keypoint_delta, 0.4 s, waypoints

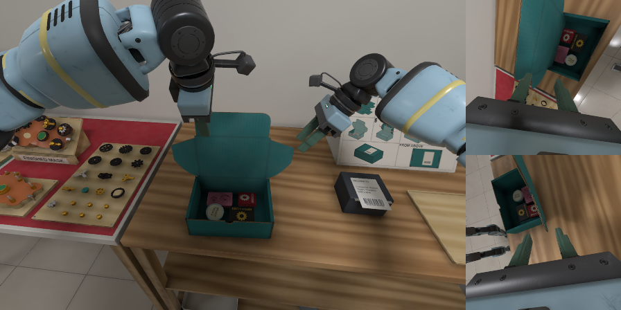R 185 340 460, -52 85 4, 18 6 98, 45. L -58 241 399, 3 91 40, -3 40 -91, 44. Base. Head 6 40. Camera 1365, 0 64 77, 100 0 0

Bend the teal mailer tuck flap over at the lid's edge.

R507497509503499493493497495 L512493556498499502504498502 B500500500
